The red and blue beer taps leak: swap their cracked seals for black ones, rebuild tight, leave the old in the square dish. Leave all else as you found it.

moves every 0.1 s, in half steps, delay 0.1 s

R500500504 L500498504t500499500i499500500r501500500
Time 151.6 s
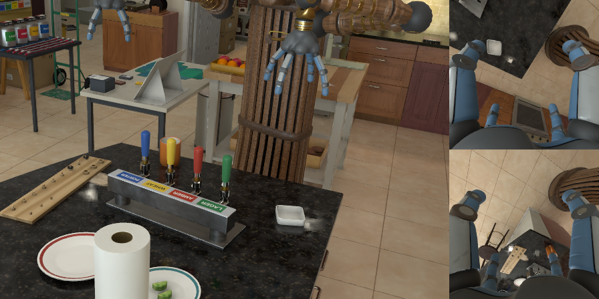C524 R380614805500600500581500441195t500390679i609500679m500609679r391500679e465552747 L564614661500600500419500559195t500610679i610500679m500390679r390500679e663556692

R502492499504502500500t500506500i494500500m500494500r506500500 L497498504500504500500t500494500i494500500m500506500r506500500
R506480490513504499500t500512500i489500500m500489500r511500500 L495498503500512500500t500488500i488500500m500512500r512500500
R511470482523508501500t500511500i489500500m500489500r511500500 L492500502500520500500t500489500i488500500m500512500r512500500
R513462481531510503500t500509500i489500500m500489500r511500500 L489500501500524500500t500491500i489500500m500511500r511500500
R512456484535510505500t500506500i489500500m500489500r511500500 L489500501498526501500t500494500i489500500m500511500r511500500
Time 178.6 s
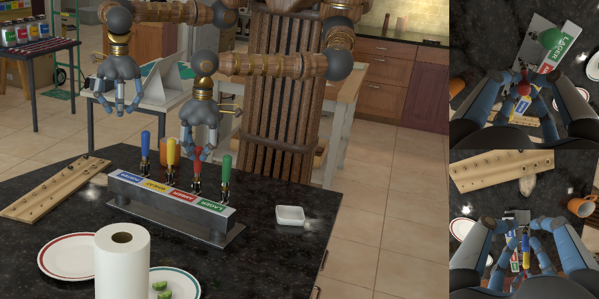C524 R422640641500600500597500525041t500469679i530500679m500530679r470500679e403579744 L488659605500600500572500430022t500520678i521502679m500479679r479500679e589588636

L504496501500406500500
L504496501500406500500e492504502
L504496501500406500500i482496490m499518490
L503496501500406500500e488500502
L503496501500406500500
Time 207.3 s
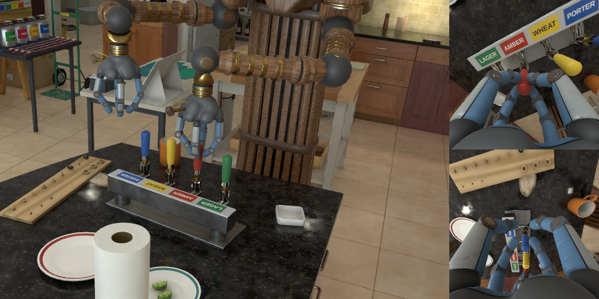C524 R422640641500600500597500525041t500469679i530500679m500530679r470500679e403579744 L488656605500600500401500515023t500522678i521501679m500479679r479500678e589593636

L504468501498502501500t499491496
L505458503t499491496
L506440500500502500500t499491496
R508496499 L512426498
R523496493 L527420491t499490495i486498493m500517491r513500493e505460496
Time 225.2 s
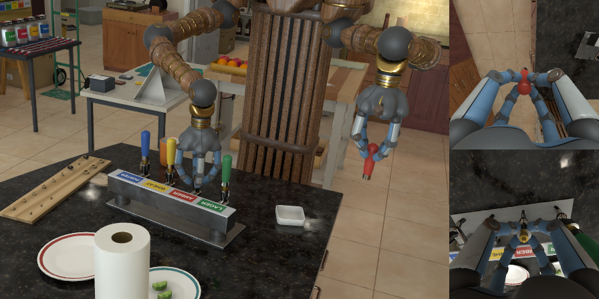C524 R489681605500600500514500401028t500476678i523500679m500524679r476500679e445593700 L602625553500600500408500461022t500521678i521501679m500480678r479500679e655576642

R499498504500532500500t500498499i502500499m500502499r498499499 Lt498488494
R499498503500552500500t500497500i503500500m499502500r497499500 Lt498488493
R497498503500574500500t500499500i502500500m499502500r498499500 Lt498488494
R499498504500588500500t500499500i502500500r498500500e508514499 Lt498488494
R499498504498592501500t500499501i502500500m500502500 Lt498488494
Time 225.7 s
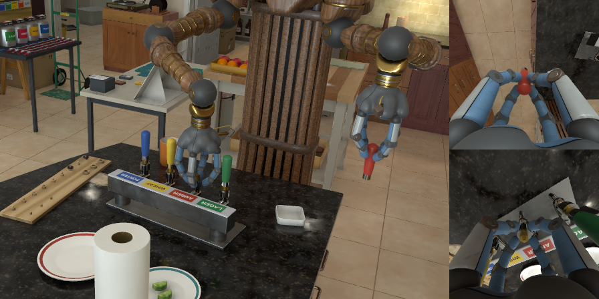C524 R489681605500600500466500406034t500474678i526500678m500527678r473499679e445593700 L602625553500600500408500461022t500522678i521501679m500480678r479500678e655576642

R499498504498594501500t500498501 Lt498488494
R499498503500594500500i502500501 Lt498488494
R499498503499594498500 Lt498488493i484498491
R499498503497594499500 Lt498488493
R499498504498594501500 Lt498488493
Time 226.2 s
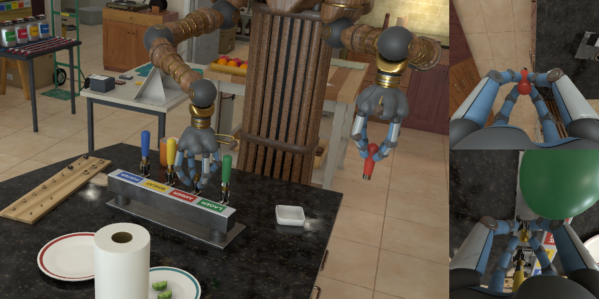C524 R489681605500600500405500468037t500472679i529500679m500528678r472499679e445594700 L602625553500600500408500461022t500521678i521501679m500480678r479500678e655576642

R499498504500594500500 Lt498488494
R499498504500594500500 Lt498488494
R499498504500592500500 Lt498488494
R499498504500592500500 Lt498488494
R499498503498594501500 Lt498488494
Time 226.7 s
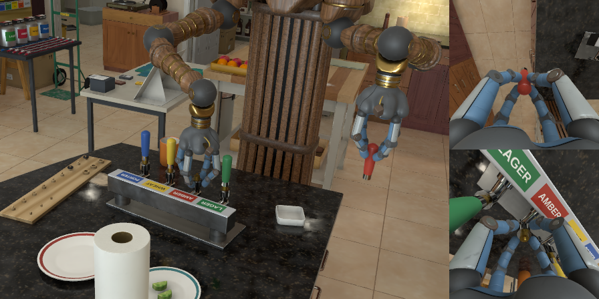C524 R489681605500600500416500554037t500472679i529500679m500528678r472499679e445594700 L602625553500600500408500461022t500521678i521501679m500480678r479500678e655576642

R499498503498594501500 Lt498488494
R499498504500594500500e511514496 Lt498488494
R499498504500594500500 Lt498488494
R499498504500594500500 Lt498488494
R499496503498594501500 Lt498488494
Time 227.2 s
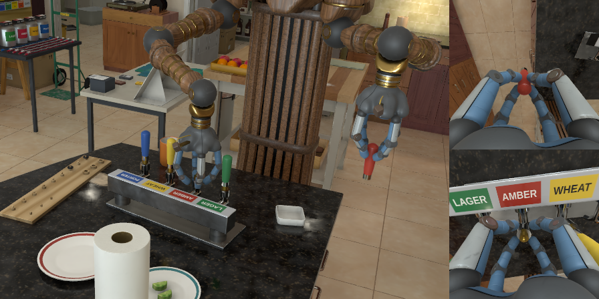C524 R489681605500600500491500600037t500472679i529500679m500528678r472499679e445596700 L602625553500600500408500461022t500521678i521501679m500480678r479500678e655576642

R499498503498594501500 Lt498488494
R499498504500592500500 Lt498488494
R499498504500592500500 Lt498488494i484499492
R499498504500594500500 Lt498488494
R499498504500594500500 Lt498488493
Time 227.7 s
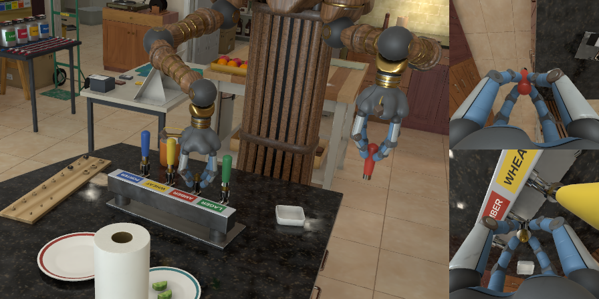C524 R489681605500600500573500569037t500472679i529500679m500528678r472499679e445596700 L602625553500600500408500461022t500521678i521501679m500480678r479500678e655576642

R499498503500594500500 Lt498488493m500520489
R499498503500594500500 Lt498488493
R499498504500594500500 Lt498488494
R499498504498594501500e510516497 Lt498488494
R499498504498594501500 Lt498488493
